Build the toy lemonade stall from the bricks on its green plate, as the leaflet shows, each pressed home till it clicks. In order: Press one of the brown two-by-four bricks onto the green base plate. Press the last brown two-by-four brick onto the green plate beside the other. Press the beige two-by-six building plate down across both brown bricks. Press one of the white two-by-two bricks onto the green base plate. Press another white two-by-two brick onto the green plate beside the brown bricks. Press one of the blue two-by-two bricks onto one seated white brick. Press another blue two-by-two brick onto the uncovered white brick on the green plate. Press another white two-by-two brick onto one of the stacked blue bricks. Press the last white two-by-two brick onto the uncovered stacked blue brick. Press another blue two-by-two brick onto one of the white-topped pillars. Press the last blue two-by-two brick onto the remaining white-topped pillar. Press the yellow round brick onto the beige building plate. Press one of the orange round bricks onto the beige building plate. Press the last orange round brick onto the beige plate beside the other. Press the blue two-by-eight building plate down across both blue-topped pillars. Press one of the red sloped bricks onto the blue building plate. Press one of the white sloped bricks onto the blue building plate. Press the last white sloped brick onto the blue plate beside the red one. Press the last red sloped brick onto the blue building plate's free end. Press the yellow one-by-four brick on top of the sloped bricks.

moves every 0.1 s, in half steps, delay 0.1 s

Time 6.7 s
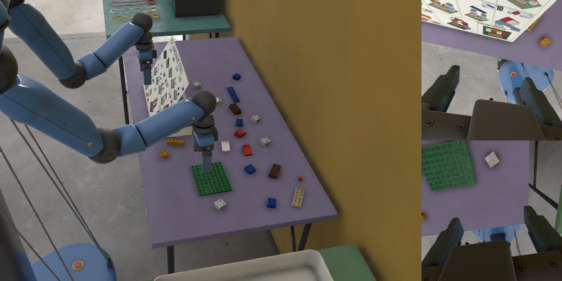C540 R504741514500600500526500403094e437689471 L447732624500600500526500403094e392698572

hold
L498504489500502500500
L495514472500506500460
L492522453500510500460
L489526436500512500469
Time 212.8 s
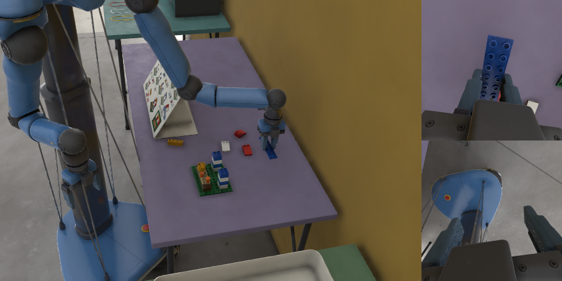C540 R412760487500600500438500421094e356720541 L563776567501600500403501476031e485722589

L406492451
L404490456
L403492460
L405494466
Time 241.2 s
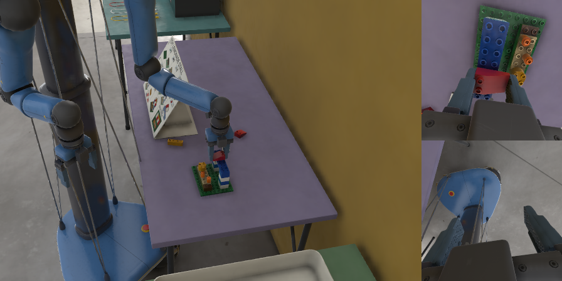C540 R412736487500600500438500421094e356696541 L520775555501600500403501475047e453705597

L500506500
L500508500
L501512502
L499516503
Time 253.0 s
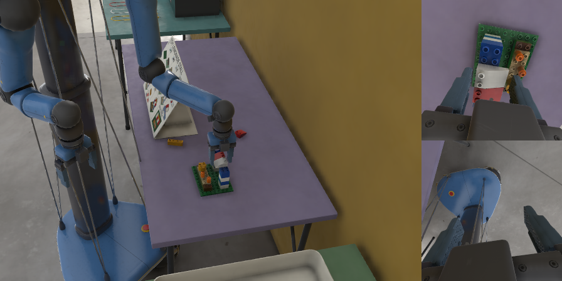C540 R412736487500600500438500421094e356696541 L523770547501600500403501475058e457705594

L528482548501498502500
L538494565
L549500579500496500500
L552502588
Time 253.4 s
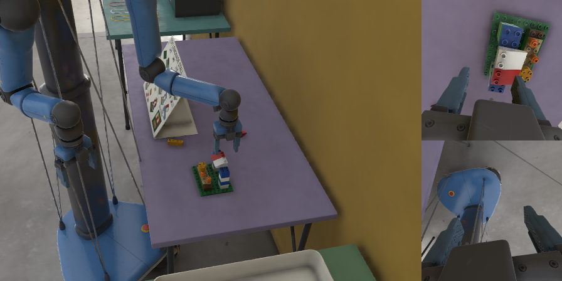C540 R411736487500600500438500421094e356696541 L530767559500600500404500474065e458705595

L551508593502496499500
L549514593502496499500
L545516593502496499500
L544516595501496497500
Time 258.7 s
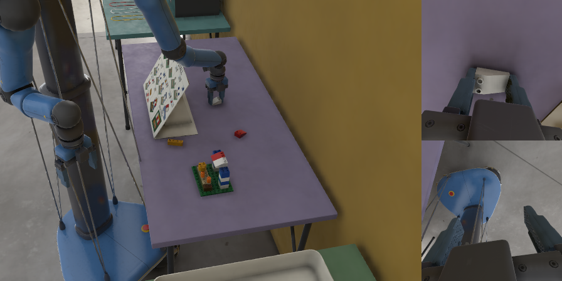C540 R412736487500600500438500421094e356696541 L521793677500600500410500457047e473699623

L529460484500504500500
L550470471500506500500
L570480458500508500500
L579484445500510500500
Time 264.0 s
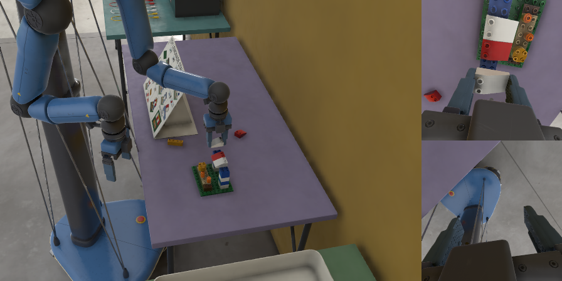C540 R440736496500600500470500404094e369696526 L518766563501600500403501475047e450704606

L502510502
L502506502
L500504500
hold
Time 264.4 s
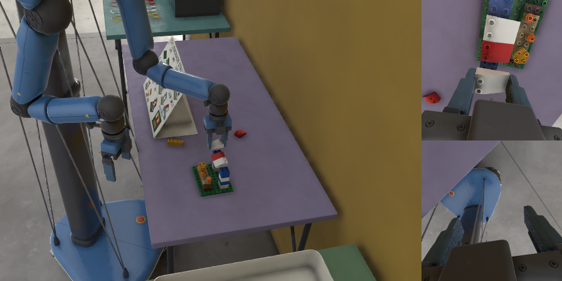C540 R440736496500600500470500404094e368696526 L519767563501600500403501475047e450704606

hold
L498506498
L498514498
L498520498
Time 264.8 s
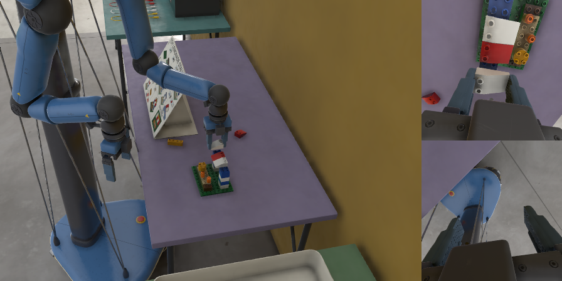C540 R440736496500600500470500404094e368696526 L518769563501600500403501475047e450704605

L500524498
L500520498
L500514496
L500510498
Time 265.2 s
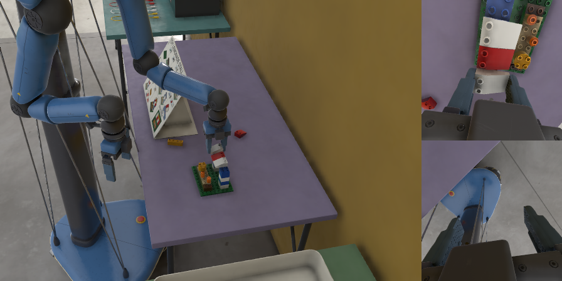C540 R440736496500600500470500404094e368696526 L518773562501600500403501475047e451704605

L502506500
L502504500
L500506500
L500506500
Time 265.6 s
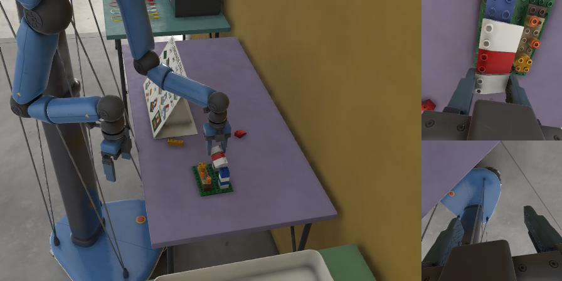C540 R440736496500600500470500404094e368696526 L518775562501600500403501475047e451704605

L500510500
L500514500
L500516500
L500516500
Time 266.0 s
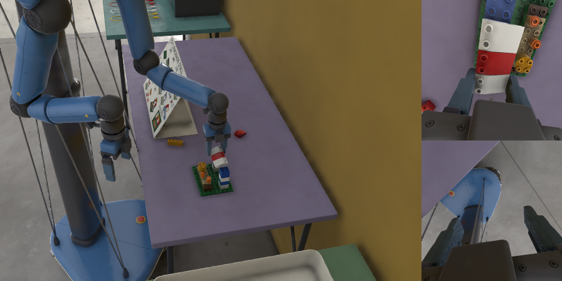C540 R440736496500600500470500404094e368696526 L518776562501600500403501475047e451704605

L500518500
hold
hold
L500512500
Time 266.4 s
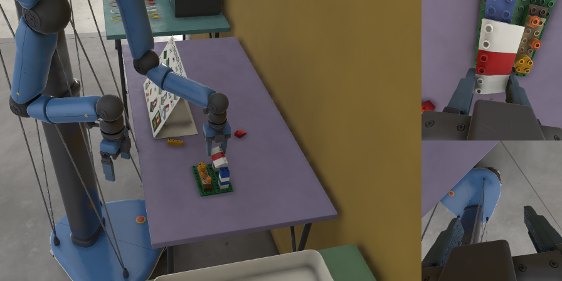C540 R439736496500600500470500404094e368696526 L518776562501600500403501475047e452704605

L500508500
L500506500
hold
hold
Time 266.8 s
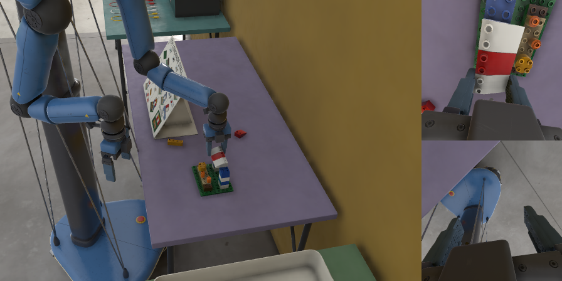C540 R440736496500600500470500404094e368696526 L518776562501600500403501475047e451704605

L498506500500500500511
hold
hold
hold
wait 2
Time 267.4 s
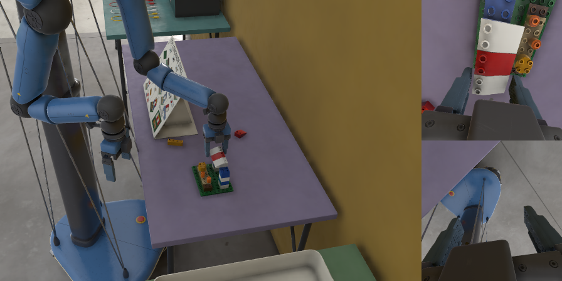C540 R440736496500600500470500404094e368696526 L518777562501600500403501475058e451704605

hold
hold
L502478500
L502458502500500500507
L505458512500496500500
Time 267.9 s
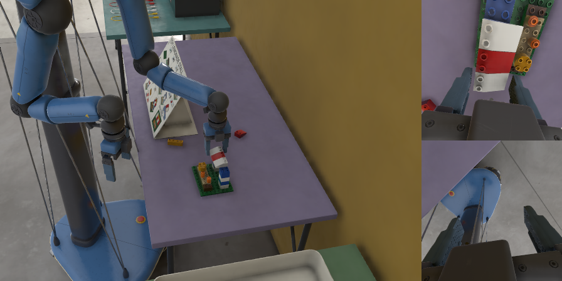C540 R440736496500600500470500404094e368696526 L518772562501600500403501475058e451704605

L511466525500492500500
L522480545500488502500
L531494564500482502500
L538506576500476500500
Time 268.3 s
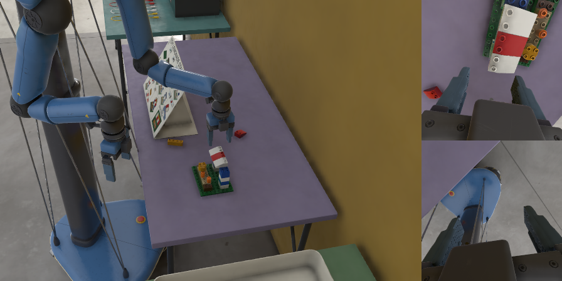C540 R440736496500600500470500404094e368696526 L523767572501600499406500466065e451704607

L544516584502474500500
L544530586502474500500
L542540582500474498500
L542544582500474498500
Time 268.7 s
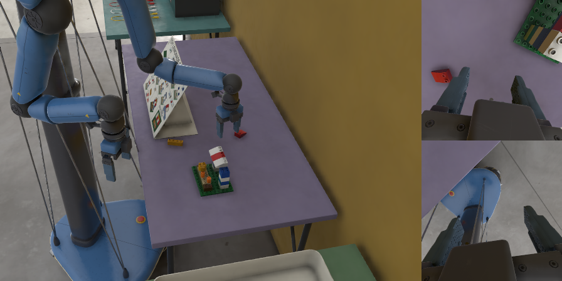C540 R440736496500600500470500404094e368696526 L533773591501600500415500448065e455704609

L542544582502474500500
L542542580502476500500
L540542576502476498500
L535536568502478498500
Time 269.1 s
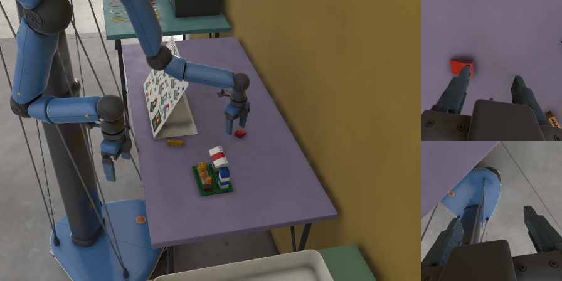C540 R440736496500600500470500404094e368696526 L542784611500600500428501430065e465701612

L527528555500482498500
L520520541500488498500
L515514527502492500500
L507506512
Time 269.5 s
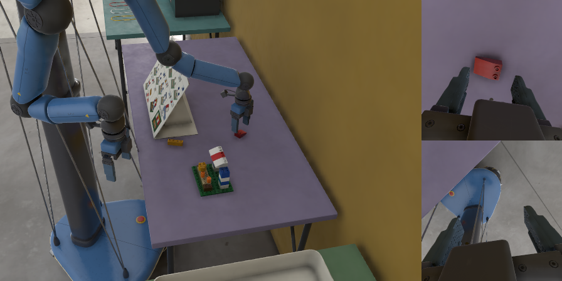C540 R440736496500600500470500404094e368696526 L547788618501600500434501425065e472698615

L502502504
hold
hold
L502512500
L504528500500502500500
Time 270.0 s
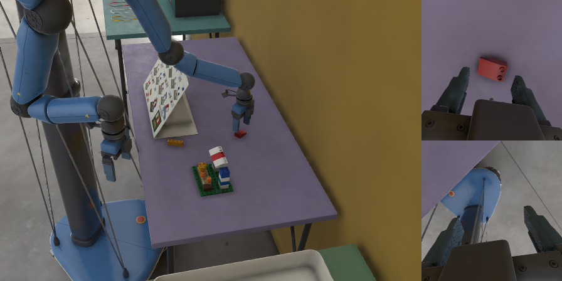C540 R440736496500600500470500404094e368696526 L547789619501600501434501425065e474698615

L502534498
L500534498500502500500
L500526500
L500518500
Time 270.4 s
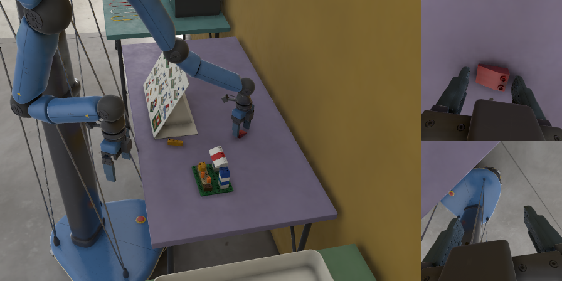C540 R440736496500600500470500404094e368696526 L547797619501600501433501426065e480695615

hold
hold
hold
L500500502500500500460
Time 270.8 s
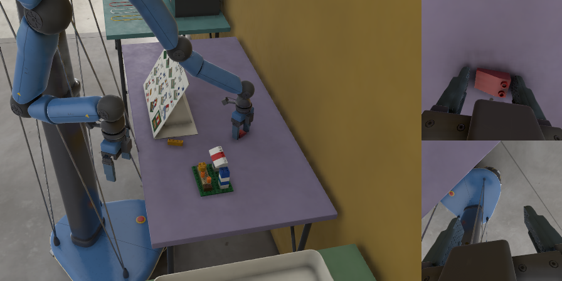C540 R440736496500600500470500404094e368696526 L547798619501600501433501426065e481694615

L500500502500500500460
L500500500500500500460
L500500498500500500460
L500498500500500500460
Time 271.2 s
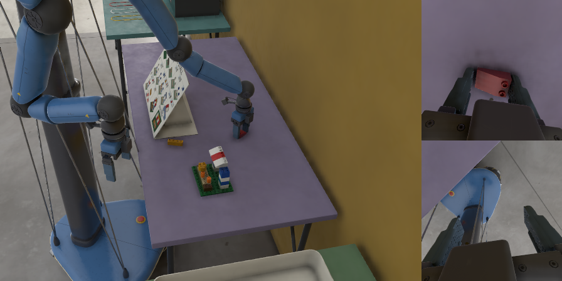C540 R440736496500600500470500404094e368696526 L547798619501600501433501426047e481694615

L500498500500500500490
L500500500500500500490
L500500500500500500490
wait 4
L500480500
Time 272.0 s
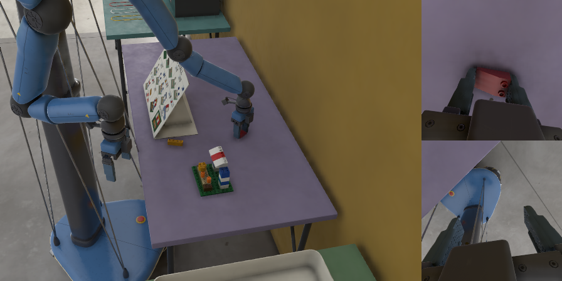C540 R440736496500600500470500404094e368696526 L547798619501600501433501426047e481694616

L500458498500498500500
L497452490500490500500
L493452478500480500500
L488460461500466500500
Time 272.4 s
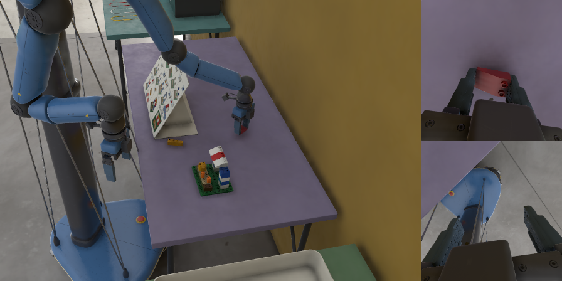C540 R440736496500600500470500404094e368696526 L547789617501600501437501422047e473698614

L483470447500452500500
L481472437500442500500
L480470431498438500500
L480470429498436500500
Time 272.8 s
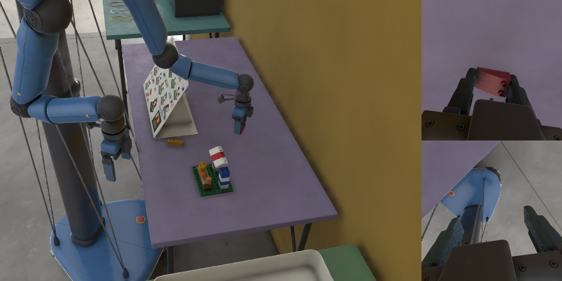C540 R440736496500600500470500404094e368696526 L543782605501600502471502404047e466701611

L478470429498434502500
L480468429498434502500
L480468429500434500500
L480470429500434500500
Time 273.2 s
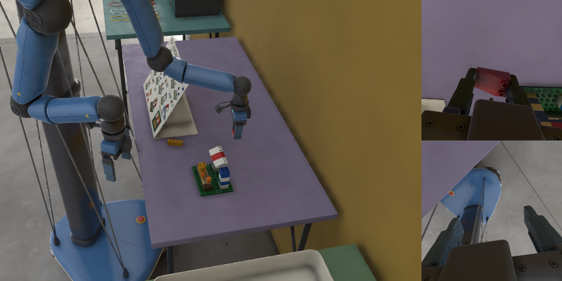C540 R440736496500600500470500404094e368696526 L538774587500600502528501404047e462702607

L480470429498436500500
L480470429498436500500
L480472431500434502500
L482480429500434502500
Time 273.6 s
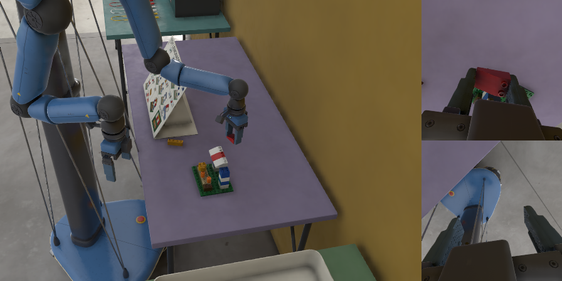C540 R440736496500600500470500404094e368696526 L534768573500600501566501425047e461702603

L480492429500434500500
L480498429498434500500
L482498429498434500500
L480500431500436500500
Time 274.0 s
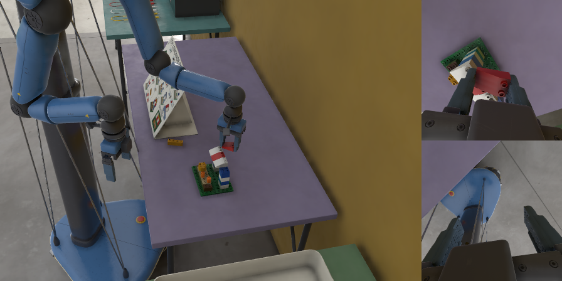C540 R440736496500600500470500404094e368696526 L530766557499600501594501467047e463700597

L479500435500440500500
L483500443498446500500
L486502451498454500500
L492504464500468500500
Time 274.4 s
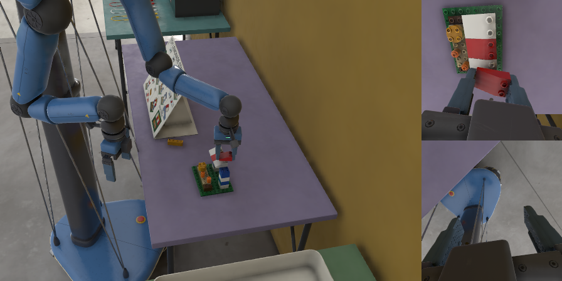C540 R440736496500600500470500404094e368696526 L525767542499600500599501515047e464699592

L493504478500478500500
L497502488
hold
L500500500500500500500
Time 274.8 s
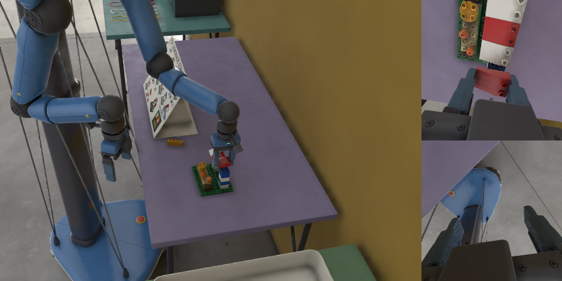C540 R440736496500600500470500404094e368696526 L524768538499600500597501524047e465698590

hold
L500500502
L500506502
L500514502
L500520500
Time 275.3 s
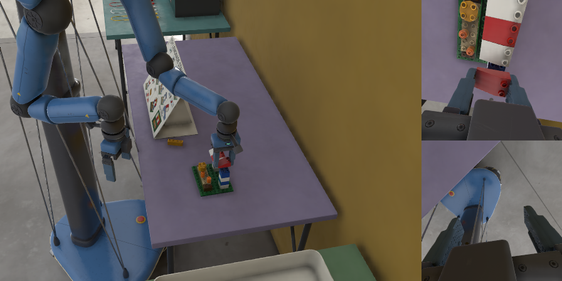C540 R440736496500600500470500404094e368696526 L524769539499600500597501524047e465698590

L500524500
L498520502
L498514504
L498510504
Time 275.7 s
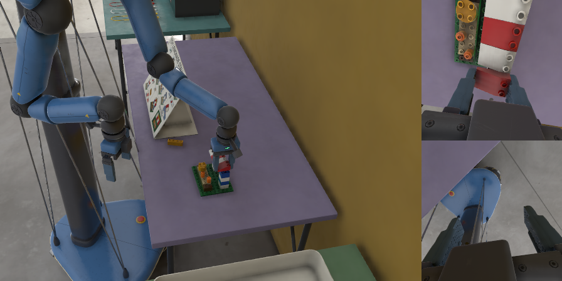C540 R440736496500600500470500404094e368696526 L524773539499600500597501524047e465698590

L500508502
L500506502
L500504500
L500506500
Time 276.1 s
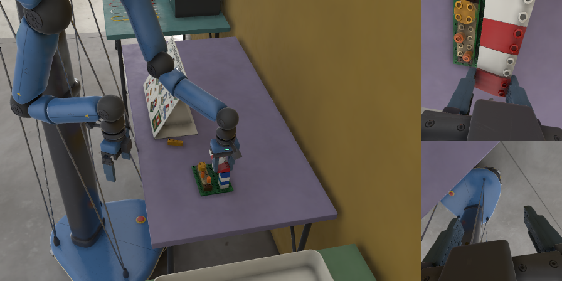C540 R440736496500600500470500404094e368696526 L524775539499600500597501524047e466697590

L500510500
L500514500
L500518500
L500516500
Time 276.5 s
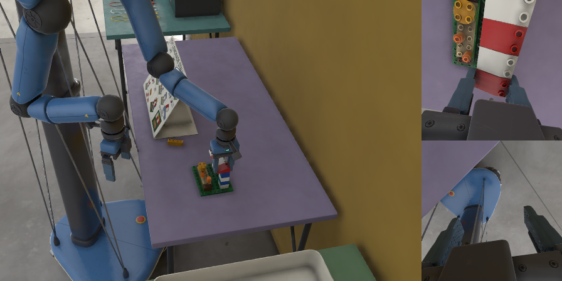C540 R440736496500600500470500404094e368696526 L524776539499600500597501524047e466697589

L500520500
hold
hold
L500514502
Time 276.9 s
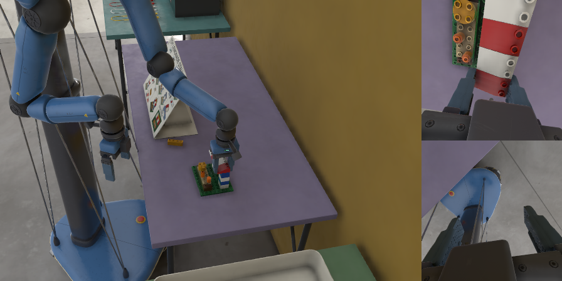C540 R439736496500600500470500404094e368696526 L524776539499600500597501524047e466697589

L498506502
hold
hold
hold
